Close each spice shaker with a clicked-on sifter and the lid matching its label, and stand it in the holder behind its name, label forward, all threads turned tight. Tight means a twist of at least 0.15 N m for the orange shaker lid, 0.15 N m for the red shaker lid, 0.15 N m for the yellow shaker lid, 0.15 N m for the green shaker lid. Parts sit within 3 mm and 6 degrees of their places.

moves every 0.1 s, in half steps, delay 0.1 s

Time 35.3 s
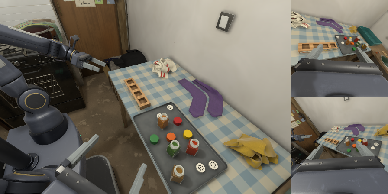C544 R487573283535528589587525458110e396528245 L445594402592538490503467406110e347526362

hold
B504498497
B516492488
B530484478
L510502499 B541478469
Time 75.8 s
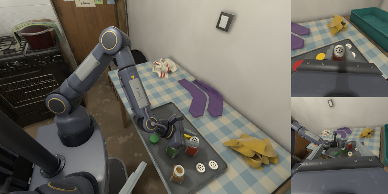C544 R513573267547528584581525447110e416528242 L556631320588547495494500400035e473550372

L506500502501500503500
L503504502502500516500
L502506501502500530500
L500504500503500536500e482476481
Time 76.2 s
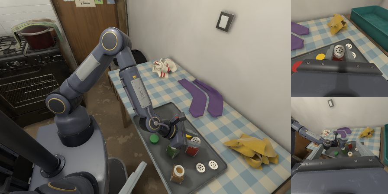C544 R513573267547528584581525447110e416528242 L557632320586551495494501400035e473550371

L498502499501500532500
L496506499500500522500
L494508501499500512500
L494512501
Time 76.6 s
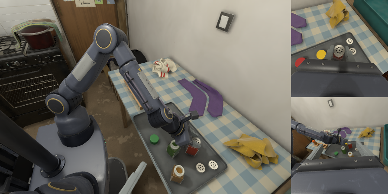C544 R513573267547528584581525447110e416528242 L557633320573568496494500400035e471546368

L494516501
hold
L496516499
hold
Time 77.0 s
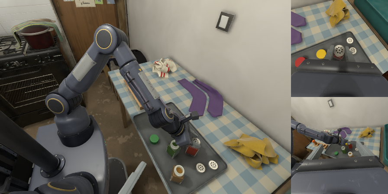C544 R513573267547528584581525447110e416528242 L557634320573568496494500400035e471546368

hold
L493508500501500503517
L493500500501500503521
hold
L497500501
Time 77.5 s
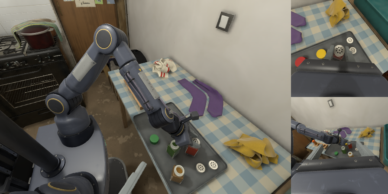C544 R513573267547528584581525447110e416528242 L557634320572569496494500400035e471546367

hold
L497496501
L497486501
L497476505496498502500
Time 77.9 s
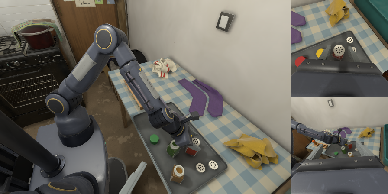C544 R513573267547528584581525447110e416528242 L557634320572569496494500400056e471546367

L495474518486486510500
L491478535473470518500
L486490553460448531500
L482498570450430539500
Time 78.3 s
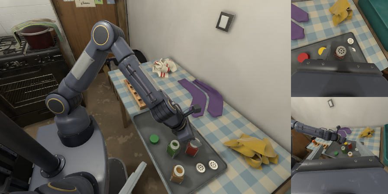C544 R513573267547528584581525447110e416528242 L556630324567574496505490401056e468544371

L481504576450420543500
L478506577454416544500
L476510575460412545500
L477518574468410544500
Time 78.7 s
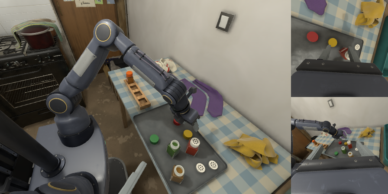C544 R513573267547528584581525447110e416528242 L553630339543590498562469428056e467547380

L480540573477408542500
L479560570485412540500
L481566562491424535500
L485558548497440527500
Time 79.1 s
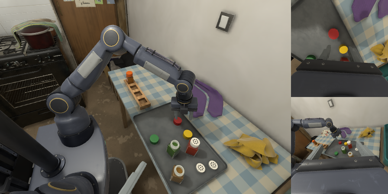C544 R513573267547528584581525447110e416528242 L549638354514599499598486489056e472553382

L490538529500464514500e521530504
L494518516500482507500
L497504505501494503500
hold
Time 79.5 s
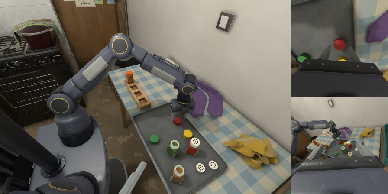C544 R513573267547528584581525447110e416528242 L547647361501600500598500519056e477559383

hold
hold
hold
L500520500
L500540500
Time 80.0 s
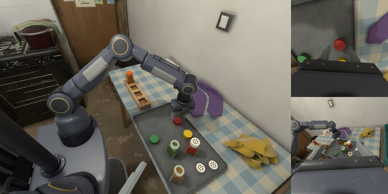C544 R513573267547528584581525447110e416528242 L547647362500600500598500520056e477560383

L497544501
L497530501500500500460
L497518501500500500460
L498508499500500500460
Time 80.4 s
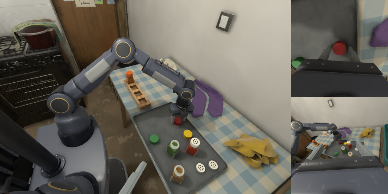C544 R513573267547528584581525447110e416528242 L547655362500600500598500520056e479563383

L498500499500500500460
L497500501500500500490
L497500501498500499490
L497500501500500500490
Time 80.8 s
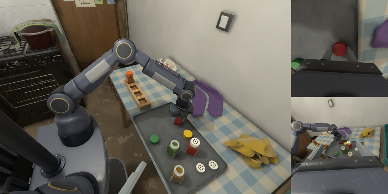C544 R513573267547528584581525447110e416528242 L547656362500600500598500520043e480564383

hold
hold
hold
hold
L501486496498486499500
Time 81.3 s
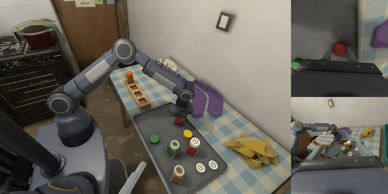C544 R513573267547528584581525447110e416528242 L547656362500600500598500520043e480564383

L502468487497466498500
L504436476494434501500
L506412466492404502500
L509398458491388503500
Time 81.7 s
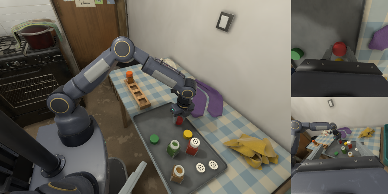C544 R513573268547528584581525447110e416528242 L547650359500600498590501545043e478560381

L510402456488382507500
L510420456487380508500
L509446458488382511500
L509470458488382514500
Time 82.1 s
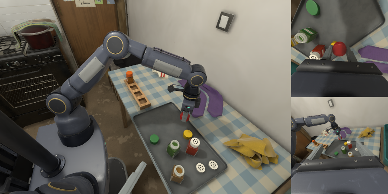C544 R513573267547528584581525447110e416528242 L550630350501600490526509596043e475552373

L508488460487384516500
L509496458486382517500
L509498458487382520500
L509498458487386523500
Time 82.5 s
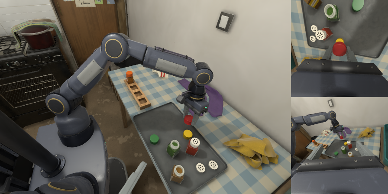C544 R513573267547528584581525447110e416528242 L552626341502598482444516581043e476551366

L508498460487390523500
L506498466488404521500
L506496473491424518500
L504498483495450511500
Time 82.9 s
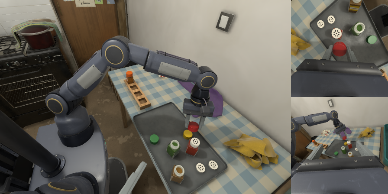C544 R513573267547528584581525447110e416528242 L554626332502597475401506515043e477552359

L499500490497474505500
L497500498499490502500
L496498502499498502500
hold
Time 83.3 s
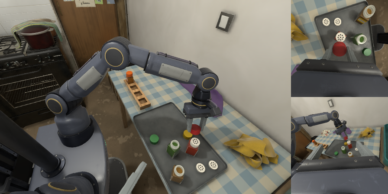C544 R513573267547528584581525447110e416528242 L555626330503596473400501490043e477552357

L499498502500500500500
hold
hold
hold
L498510482
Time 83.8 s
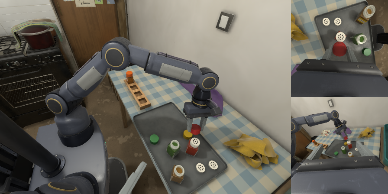C544 R513573267547528584581525447110e416528242 L555626330503596473401500490043e478552357

L499520466
L500522464
L502516472
L499512480
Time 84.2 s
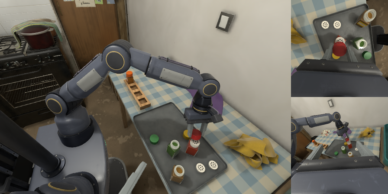C544 R513573267547528584581525447110e416528242 L555629324503596473401500490043e479554354

L500506486
L499502490
L498500492503500499500
L499502494516500501500
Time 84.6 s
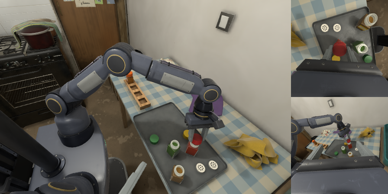C544 R513573267547528584581525447110e416528242 L556632321503596473401500490043e480555353

L498504496529500503500
L498504499534500503500
L497504501532500502500
L498506503523500501500
